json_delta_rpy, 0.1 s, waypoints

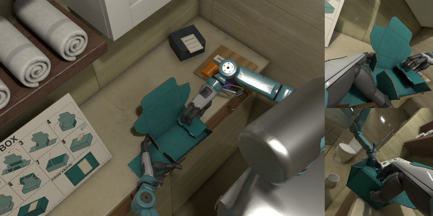R 437 -141 908, 3 44 -90, 5 89 44, 44, tips 16 19 124, 21 78 125, 4 79 125. L 428 9 880, -7 -94 -32, -100 8 -1, 96, tips 14 31 111, 21 -132 105, 4 -124 114. Base. Camera 30 366 2010, 40 -35 -84, -71 -71 -4

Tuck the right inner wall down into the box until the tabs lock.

{"right": {"position": {"x": 0.0, "y": -2.8, "z": 4.0}, "rotation": {"roll": 11.8, "pitch": -0.2, "yaw": -0.6}, "grip": 0.47, "thumb": {"thumb_x": -0.4, "thumb_y": -4.0, "thumb_z": 0.2}, "index": {"index_x": 0.3, "index_y": -1.2, "index_z": -0.2}, "middle": {"middle_x": 0.0, "middle_y": -2.8, "middle_z": -0.6}}, "left": {"position": {"x": 7.1, "y": 4.2, "z": 2.0}, "rotation": {"roll": 0.1, "pitch": 0.5, "yaw": -0.4}, "thumb": {"thumb_x": 0.7, "thumb_y": -2.4, "thumb_z": 0.8}, "index": {"index_x": 0.3, "index_y": 6.4, "index_z": 4.0}, "middle": {"middle_x": 0.0, "middle_y": 1.0, "middle_z": -1.0}}, "base": {"forward": -0.1, "left": -0.3, "turn_left": 0.0}}
